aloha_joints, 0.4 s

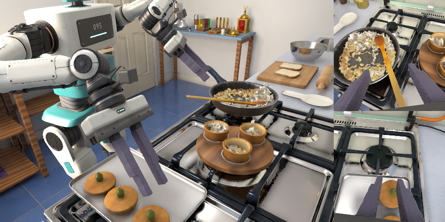R joints 83 66 -77 87 -119 67 44, 632 -484 151, 59 -21 -78, -34 -94 0, 30. L joints 114 4 -107 90 -111 84 104, 584 7 210, 68 19 -70, 27 -96 0, 80. Torso joints 381. Base. Camera 811 -785 493, -38 80 -47, 91 42 -3
[1.987, 0.067, -1.864, 1.567, -1.931, 1.465, 1.809, 0.62, 1.452, 1.151, -1.352, 1.517, -2.075, 1.168, 0.770, 0.23, 0.381, 0.000, 0.000, 0.000]

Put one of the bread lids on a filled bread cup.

[1.986, 0.065, -1.861, 1.558, -1.924, 1.466, 1.798, 0.62, 1.398, 1.149, -1.370, 1.503, -2.140, 1.133, 0.866, 0.23, 0.381, 0.000, 0.000, 0.000]
